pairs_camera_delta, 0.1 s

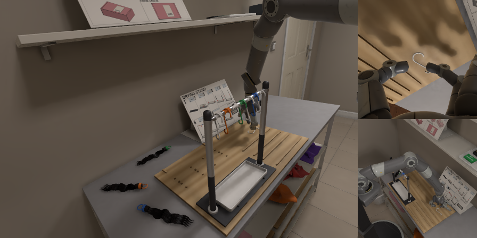R 412 38 1069, 16 88 45, 4 -46 89, 36, tips 0 -31 158, 30 123 158, 0 29 160, -30 122 160. Base. Camera 588, -12 -90 -42

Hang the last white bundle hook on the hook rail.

position x=+3 y=-1 z=+2 rotation rx=-4.4 ry=-21.2 rz=-9.4 grip=+1 thumb thumb_x=+0 thumb_y=-1 thumb_z=+0 index index_x=+0 index_y=+1 index_z=-1 middle middle_x=+0 middle_y=+0 middle_z=+0 ring ring_x=+0 ring_y=+4 ring_z=-4 | base forward=+0 left=+0 turn_left=+0.0
